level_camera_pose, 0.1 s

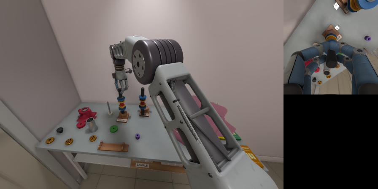R -139 332 600, 0 100 0, 65 0 -76, 0, tips 18 -8 140, 18 2 139, -18 19 146, -18 -16 146. Base. Camera 1360, 0 52 85, 100 0 0
R465583400500600500565500424000t500500500i500500500m500500500r500500500 B500500500

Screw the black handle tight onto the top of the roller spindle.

R465583400500600500569500428010t500485505i500518507m500496499r500501499
